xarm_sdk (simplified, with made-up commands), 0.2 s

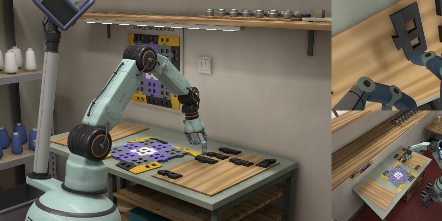R 541 -31 78, 11 -15 -98, 56 -80 19, 65, tips 0 28 103, 41 23 147, -40 23 146. Base. Camera -1078 -1336 749, 71 66 -23, 68 -73 0
arm.set_servo_cartesian([541.1, -31.0, 78.4, 169.0, -0.3, 35.0])
arm.set_gripper_position(391)
arm.move_thumb(0.0, 28.4, 102.7)
arm.move_index(40.6, 23.3, 146.8)
arm.move_middle(-40.4, 23.5, 146.4)
base.move(0.0, 0.0, 0.0)

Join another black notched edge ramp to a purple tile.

arm.set_servo_cartesian([568.8, -66.2, 79.5, 166.0, -0.5, 44.0])
arm.set_gripper_position(390)
arm.move_thumb(0.0, 28.4, 101.9)
arm.move_index(40.3, 23.3, 146.8)
arm.move_middle(-40.5, 23.6, 146.3)
base.move(0.0, 0.1, 0.0)
